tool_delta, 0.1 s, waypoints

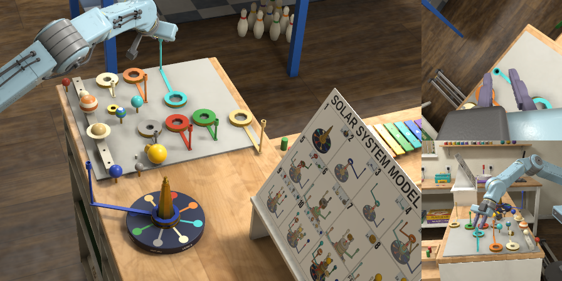R -112 1100 1714, 21 77 61, 94 0 -33, 28. Base. Camera 1236, 3 66 75, 100 -4 0

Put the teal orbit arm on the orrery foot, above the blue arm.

R500502518499500500500 B500500500
